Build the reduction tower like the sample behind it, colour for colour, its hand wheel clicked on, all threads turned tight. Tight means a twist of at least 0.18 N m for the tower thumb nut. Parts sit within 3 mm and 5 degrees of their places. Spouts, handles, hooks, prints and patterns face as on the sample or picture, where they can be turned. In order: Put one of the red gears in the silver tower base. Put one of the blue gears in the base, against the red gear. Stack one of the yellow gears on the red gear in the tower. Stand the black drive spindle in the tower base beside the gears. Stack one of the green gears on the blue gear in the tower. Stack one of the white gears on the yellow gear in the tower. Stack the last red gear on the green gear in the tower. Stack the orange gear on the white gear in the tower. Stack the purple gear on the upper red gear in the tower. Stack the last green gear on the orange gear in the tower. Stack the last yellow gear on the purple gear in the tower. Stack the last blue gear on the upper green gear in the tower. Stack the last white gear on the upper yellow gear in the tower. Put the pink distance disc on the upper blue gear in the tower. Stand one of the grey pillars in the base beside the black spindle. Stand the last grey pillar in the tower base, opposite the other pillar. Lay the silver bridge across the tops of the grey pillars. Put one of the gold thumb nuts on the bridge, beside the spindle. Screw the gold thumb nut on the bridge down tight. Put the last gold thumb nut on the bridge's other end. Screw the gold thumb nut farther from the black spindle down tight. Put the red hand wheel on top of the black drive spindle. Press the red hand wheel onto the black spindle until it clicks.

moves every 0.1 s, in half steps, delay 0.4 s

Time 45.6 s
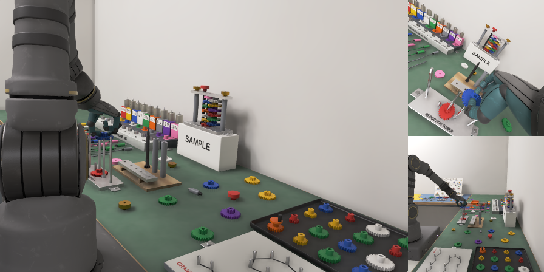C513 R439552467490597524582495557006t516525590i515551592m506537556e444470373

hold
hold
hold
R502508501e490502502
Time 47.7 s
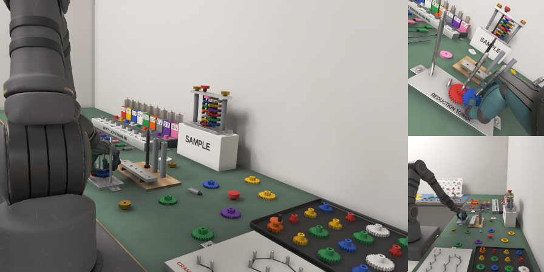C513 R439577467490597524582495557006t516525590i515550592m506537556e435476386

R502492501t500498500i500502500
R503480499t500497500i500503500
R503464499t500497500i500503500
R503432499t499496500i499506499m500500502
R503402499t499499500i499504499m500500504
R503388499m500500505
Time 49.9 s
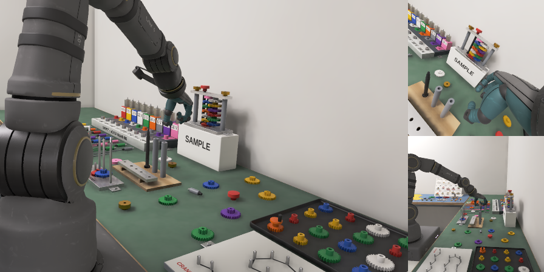C513 R486543472483596522567495574015t514520590i514559592m505536563e452470372

R629528477502482501500
R645540467502480501500
R646548461502478501500
R638556457502480501500
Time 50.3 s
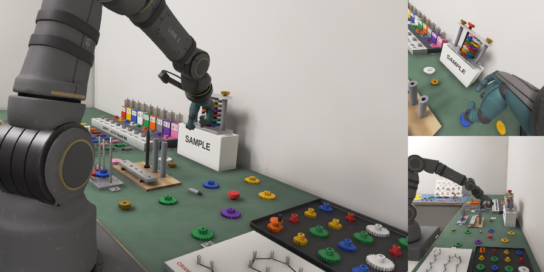C513 R500544471481596521562495578015t514520590i514559592m505536563e457471376

R625562455502482501500e590554522
R606574456503482499500e586560517
R588586460503482499500
R562584471502486501500
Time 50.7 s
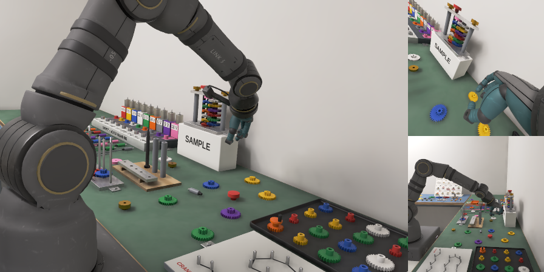C513 R525551465478596518552496585015t514520590i514559592m505536563e471477382

R536572483500490500500
R515548492500494500500
R504530497
R500514500500498500500
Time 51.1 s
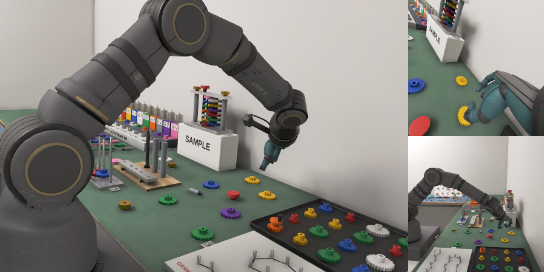C513 R544565458475595517542495591015t514520590i514559592m505536563e487487385

R500506500
hold
hold
hold
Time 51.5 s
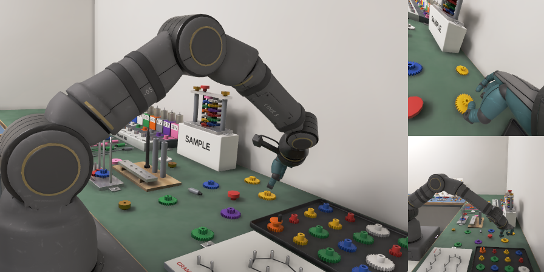C513 R547574456474595516539495592015t514520590i514559592m505536563e493494386

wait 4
R498500499
hold
hold
hold
R497506501500508500500
R495512504501518498500
R492520507501526498500
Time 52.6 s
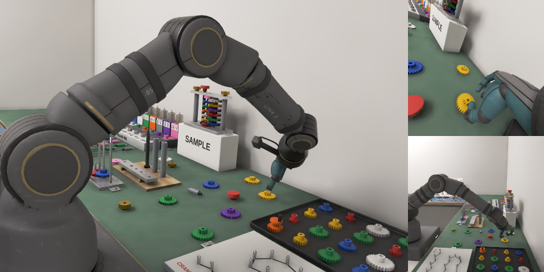C513 R546575456474595516538495592015t514520590i514559592m505536563e494495386

R492526507501528498500t500503500i500497500
R494530503500520500500t501505500i501495500
R497528501i501495500
R501518498i501495500
R501508498i500495500
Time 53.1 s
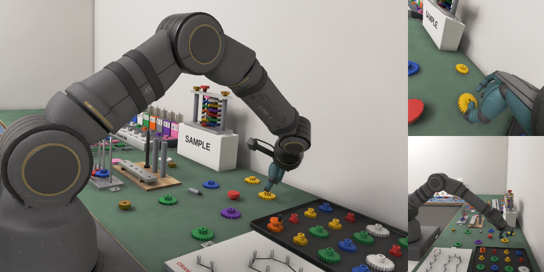C513 R546577457476595518546495588015t514520590i514559592m505536563e492493386

Rt500501501i500499500
Rt500502500
Rt499499500i500497499
R500504500t499501499i501494497m500500498
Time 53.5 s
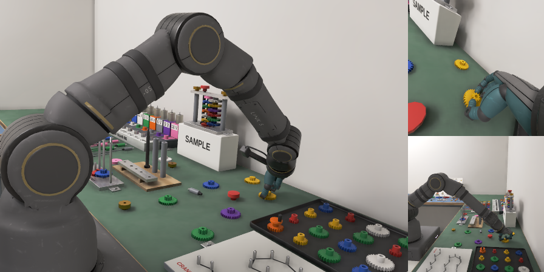C513 R545581458478595520554495584007t515525590i515553592m505536563e493493386

Rt499502499i501493497m500500497
Ri501495498
Rt500503500m500500497
R500502500
R500494500m500500497
R500482500
R496464500m500500497
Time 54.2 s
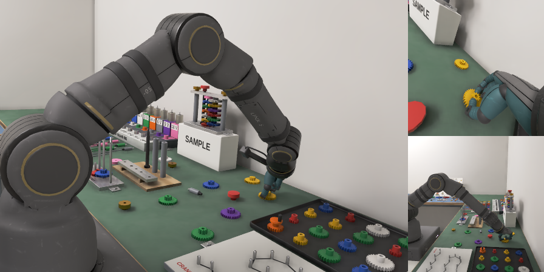C513 R545581457478596520554495584006t515526589i515551591m506536559e493494386

R490450502500496500500t500501499i500498499
R471450503500488500500m500501499
R452458506500476500500m500500501
R422460511500464500500i500498500
R400456515500454500500
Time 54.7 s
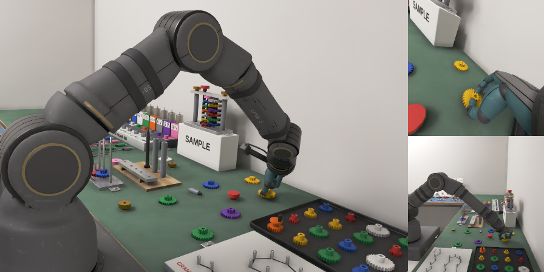C513 R545579458478595520554495584006t515525590i515551591m506537556e491492386

R378450518500446500500
R364446519500440500500
R357446520499436502500t500502499i501497498
R351448522499434502500i501496498
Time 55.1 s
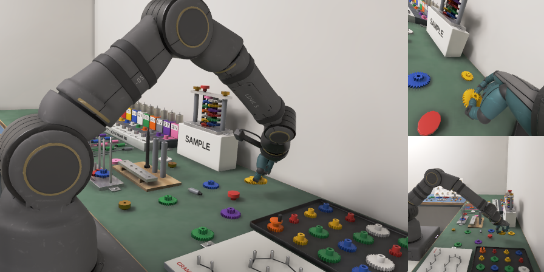C513 R537571459476596517543494590006t515525590i515551592m506537556e487487384

R348452523499434502500t500503499m500501499
R348454523499436502500m500501498
R347458522499436502500i500496498
R347464522500438500500t501505498i501495498m500500498
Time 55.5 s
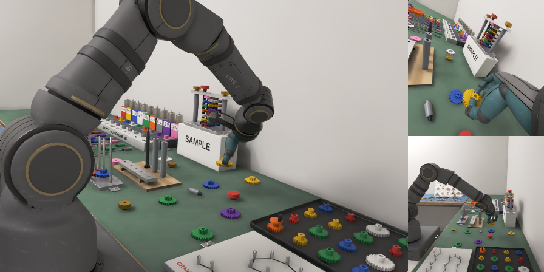C513 R513561462472596508509494599006t515525590i515551592m506537556e480481382

R346468524500438500500
R346472524499440502500e470504532
R348476520499440502500t500504499
R355480519499442502500t500503499i500497499m500500501
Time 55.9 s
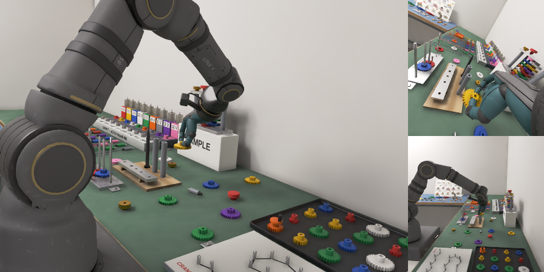C513 R486553466471596496469495595006t515525590i515551592m506538555e473478383

R372486517502450501500t500502499m500500502
R393494514501458503500
R423508510499468502500m500500502
R450520505500474500500
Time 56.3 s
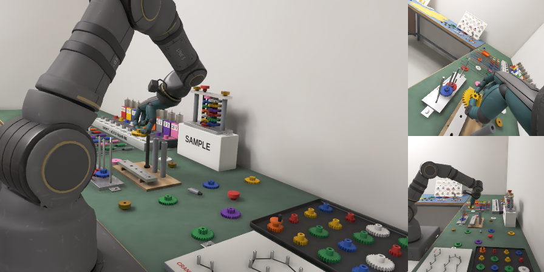C513 R458548470475596485436495577006t515526590i516551592m506537553e468478388

R474522502500482500500
R490518502502488501500
R500510500
R503506499
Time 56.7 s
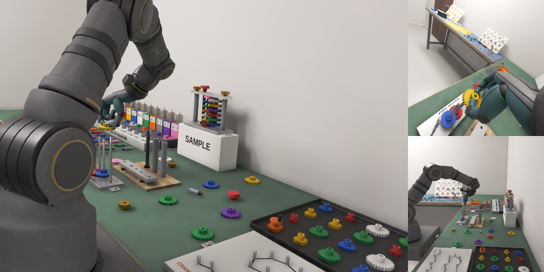C513 R437547472480595478417495556006t515525590i515551592m506537555e465482396

hold
hold
hold
hold
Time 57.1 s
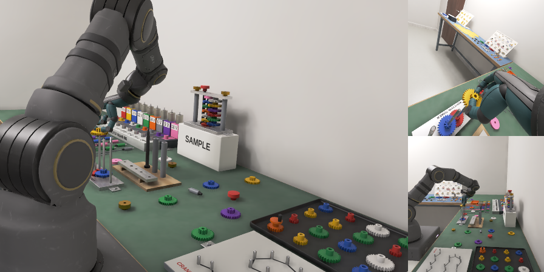C513 R434551473482596477412495548006t515525590i515551592m506537556e464485399

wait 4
R504498497
hold
hold
R501498498
hold
hold
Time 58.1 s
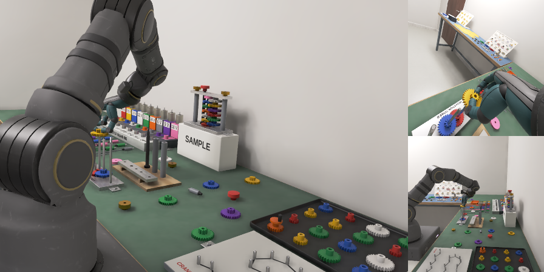C513 R434551473482596477412495548006t515525590i515551592m506537556e465485399

R501502498
R501504498
R501508498
R501510498500502500500
R501510498
R503510499
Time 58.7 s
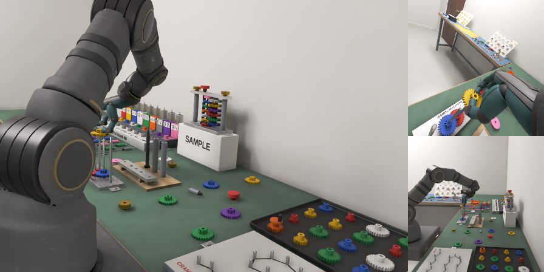C513 R434551473482596477412495548006t515525590i515551592m506537556e465485399

hold
hold
hold
R501498498
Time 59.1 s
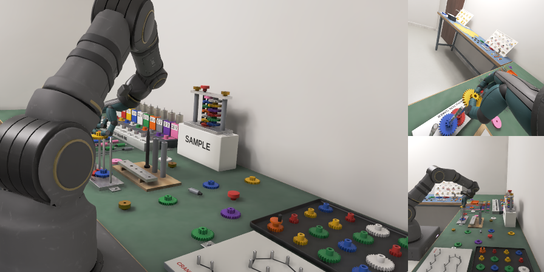C513 R434553473482596477413495549006t515525590i515551592m506537556e465485399

hold
R501500498
R501506498
R501518498
R501536498
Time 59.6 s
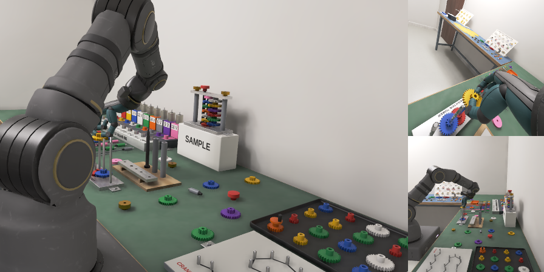C513 R434554473482596477413495549006t515525590i515551592m506537556e465485399

R503554499
R503566499
R503570499
R501562498
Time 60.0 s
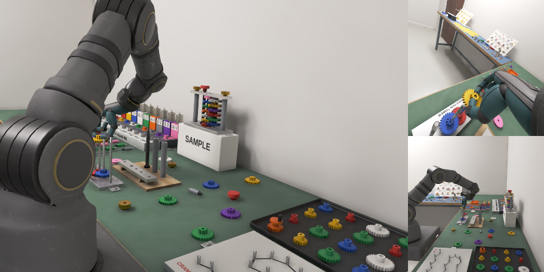C513 R434556473482596477413495549006t515525590i515551592m506537556e465486400

R501550498
R501534498
R501524498
R501512498
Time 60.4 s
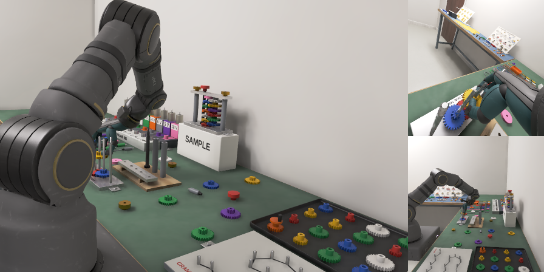C513 R434568473482595477413495548006t515525590i515551592m506537556e467489403

hold
R503500499
hold
hold
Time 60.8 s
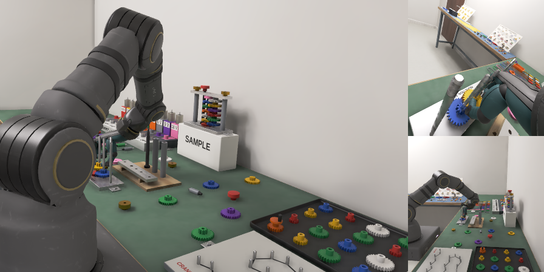C513 R434574473482596477413495548006t515526590i515551592m506537556e468492405

Rt500501500i500499500
R501496498t499500500i500499500
R501494498t500499500i500501500
R501492498t500498500i500502500
R501480498t500497500i500502500
R501464498t500497500i500503500
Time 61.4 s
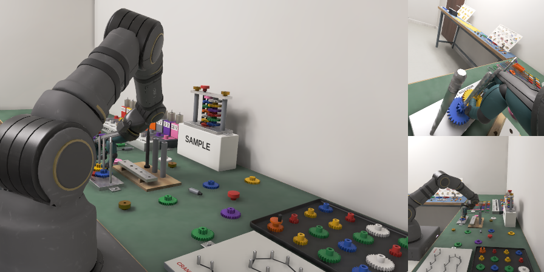C513 R434575473482596477413495549006t515525590i515551592m506537556e468493406

R501430498t499497500i499505499m500500502
R503404499t499499500m500499504
R504394497m500500504
R509406496t500501500i500500499m500500504
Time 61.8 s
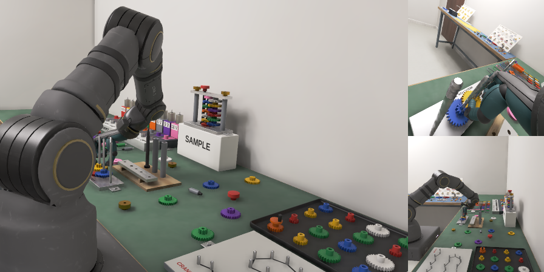C513 R434573473482596477413495549010t515523590i515553593m506537556e468492405

R530434486499508502500i500499500
R559462474499520502500
R595482457500534500500e505460439
R623490446500544500500
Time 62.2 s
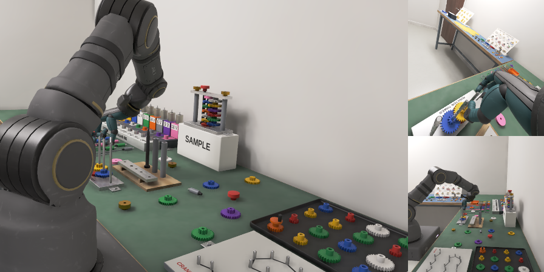C513 R434557473482596477413495549014t514521590i514558592m506537560e466487401

R640492440498550499500
R648492437498554499500
R649492435499554497500
R649492435501554498500
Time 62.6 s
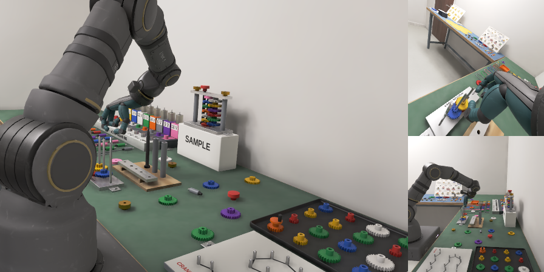C513 R445550468479596480420495560013t514522590i514557592m506537562e466481393

R647492434500554500500
R647492434500554500500
R646492436498554499500
R646492436499554497500
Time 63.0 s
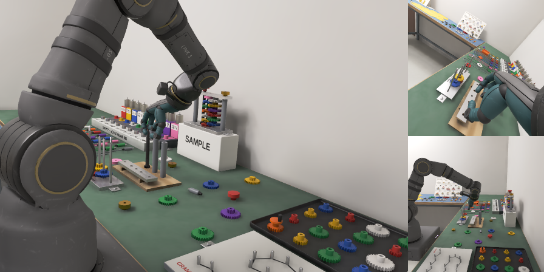C513 R471548457474596488445495583013t514522590i514557592m506537562e467475380

R648492437499554497500
R649492435499554497500
R647494434500554500500
R646494436500554500500
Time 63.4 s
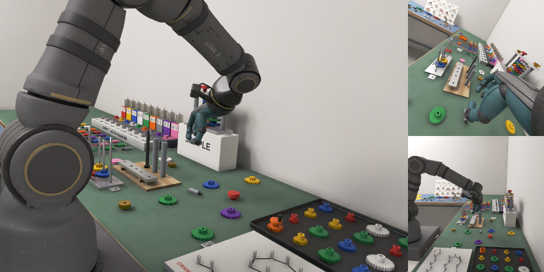C513 R498547445471596498476495597013t514522590i514557592m506537562e468473373

R646492436501554498500
R646492436499554497500
R646492436499556497500
R646494436499556497500
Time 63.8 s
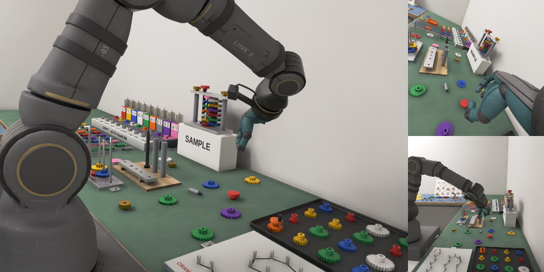C513 R524546434473596507510495599013t514522590i514557592m506537562e473474371

R645494438501556498500
R642494439501554498500
R634494441501550498500
R620494447499544497500
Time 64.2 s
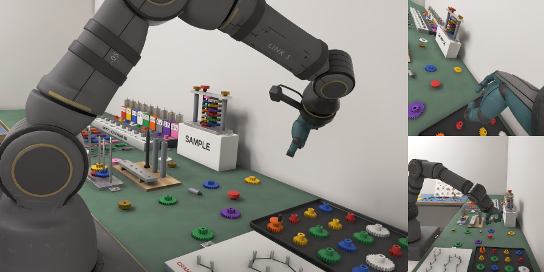C513 R551544423477596516543496590013t514522590i514557592m506537562e480477370

R589494463499534497500
R559496477501524498500
R531498489
hold
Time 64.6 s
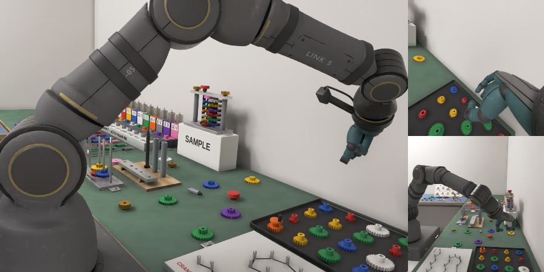C513 R576543412484596522570495572013t514522590i514557592m506537562e491484370

hold
hold
hold
hold
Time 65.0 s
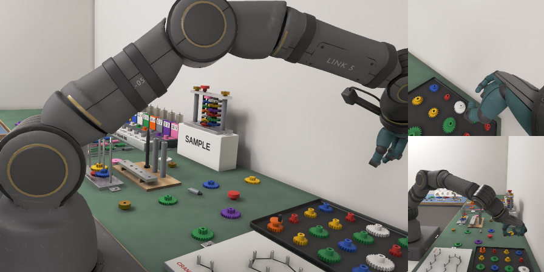C513 R587543407487596525579495561013t514522590i514557592m506537562e496490370

hold
R499500502
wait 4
B499504500
B497510500
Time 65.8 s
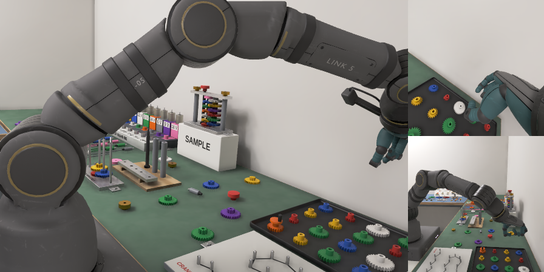C513 R587543408488596525579494561013t514522590i514557592m506537562e496490370

B494517500
B492524500
B490531500
B488538500
B486544500
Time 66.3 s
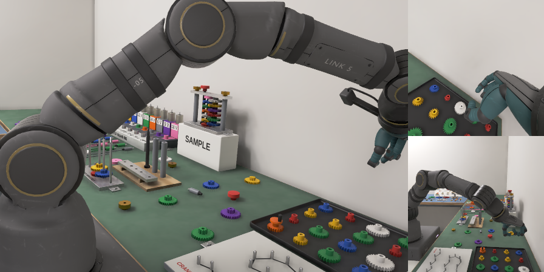C513 R585543409488596525579494561013t514522590i514557592m506537562e495490371

B484549500
B483554500
B482558501
B481561501
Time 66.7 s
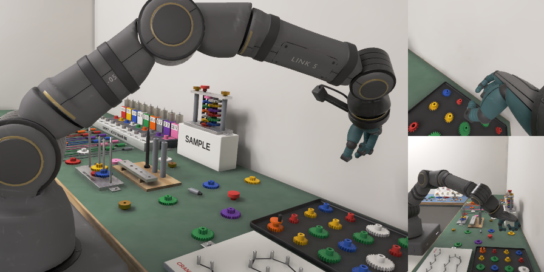C513 R574543416488596525579494561013t514522590i514557592m506537562e484490378

B479564500
B478567500
B478569500
B478569500
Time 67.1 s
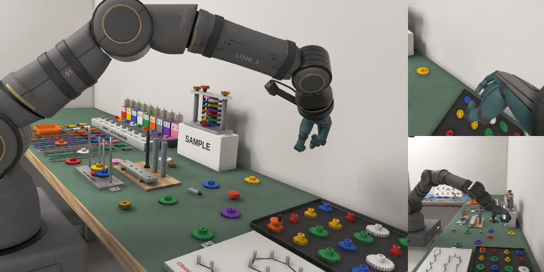C513 R554543430488596525579494562013t514522590i514557592m506537562e464490392

B478568500
B478568500
B479566500
B480564501
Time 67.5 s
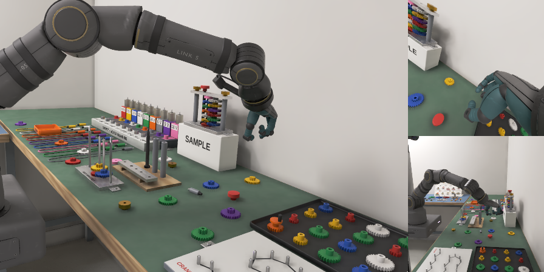C513 R529543448488596525579494562013t514522590i514557592m506537562e439490409

B481561501
B482557500
B483552500
B485547500
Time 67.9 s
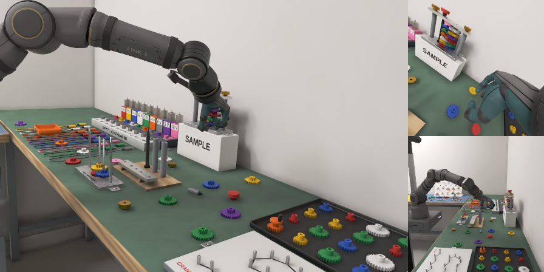C513 R504543465488596525579494562013t514522590i514557592m506537562e414490427

B487542500
B489536500
B490529500
B493522500
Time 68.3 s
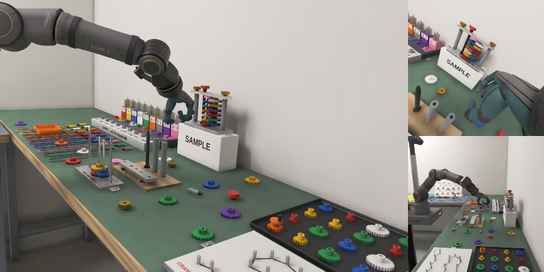C513 R482543480488596524579494562013t514522590i514557592m506537562e392490442

B495515500
B497508500
hold
hold
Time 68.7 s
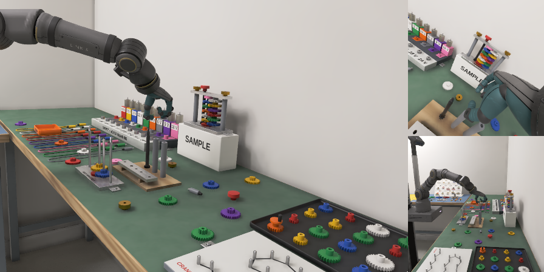C513 R468543490488596524579494562013t514522590i514557592m506537562e378490451

hold
hold
hold
R494506503
